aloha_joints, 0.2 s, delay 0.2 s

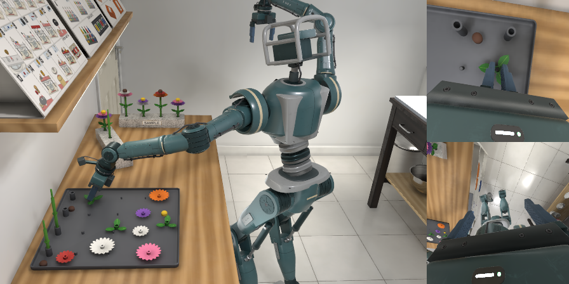R joints 160 15 -131 66 -26 109 -143, 395 -132 485, 0 0 -100, 0 -100 0, 110. L joints 86 115 -104 70 -86 49 8, 179 814 37, 26 35 -90, 79 -61 0, 15. Torso joints 384. Base. Camera -1088 1168 899, 73 -51 -45, -56 -83 4
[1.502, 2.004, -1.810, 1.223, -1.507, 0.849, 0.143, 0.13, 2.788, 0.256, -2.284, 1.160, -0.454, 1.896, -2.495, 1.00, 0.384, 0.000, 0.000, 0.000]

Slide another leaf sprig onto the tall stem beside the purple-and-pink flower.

[1.462, 2.013, -1.655, 1.343, -1.612, 0.967, 0.283, 0.00, 2.788, 0.258, -2.285, 1.165, -0.455, 1.892, -2.494, 1.00, 0.386, 0.000, 0.000, 0.000]
